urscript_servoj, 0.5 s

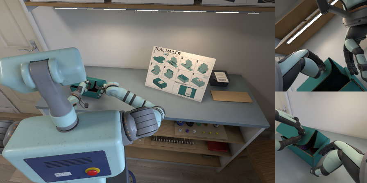R joints 39 30 -42 112 43 -79 112, 495 -10 70, 9 63 -77, 98 -19 -4, 47, tips 13 8 104, 16 66 105, 4 70 105. L joints 23 28 -38 118 -21 -42 71, 511 48 133, 76 -32 -56, -52 20 -83, 0, tips 13 -36 101, 16 -47 104, 4 -47 103. Torso joints 275. Base. Camera -270 -193 820, 70 -7 -71, -11 -99 -1
servoj([0.6788, 0.5170, -0.7308, 1.9513, 0.7565, -1.3801, 1.9489]) # right
rq_move(105) # right
set_thumb([0.013, 0.008, 0.104]) # right
set_index([0.016, 0.066, 0.105]) # right
set_middle([0.004, 0.070, 0.105]) # right
servoj([0.3958, 0.4836, -0.6685, 2.0618, -0.3583, -0.7417, 1.2389]) # left
rq_move(255) # left
set_thumb([0.013, -0.036, 0.101]) # left
set_index([0.016, -0.047, 0.104]) # left
set_middle([0.004, -0.047, 0.103]) # left
set_torso([0.275])
set_base([0.000, 0.000, 0.0000])

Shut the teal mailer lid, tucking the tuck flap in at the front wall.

servoj([0.6801, 0.5165, -0.7312, 1.9482, 0.7578, -1.3782, 1.9474]) # right
rq_move(94) # right
set_thumb([0.013, 0.009, 0.104]) # right
set_index([0.018, 0.073, 0.105]) # right
servoj([0.2946, 0.3801, -0.6007, 1.9809, -0.7298, -0.4971, 1.3324]) # left
rq_move(205) # left
set_thumb([0.013, -0.024, 0.105]) # left
set_index([0.018, -0.053, 0.105]) # left
set_middle([0.003, -0.053, 0.105]) # left
set_base([0.000, 0.000, 0.0001])
